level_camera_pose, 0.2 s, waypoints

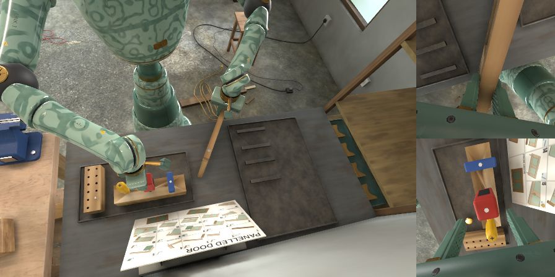R -135 693 184, 1 100 2, 25 1 -97, 66. L 136 722 450, -2 100 -1, -95 -2 32, 20. Base. Camera 961, 10 90 43, 99 -11 0
R466673296501600502525501403066 L534681362498600499405498532020 B500500500

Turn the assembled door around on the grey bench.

L535682363498600500407498537000
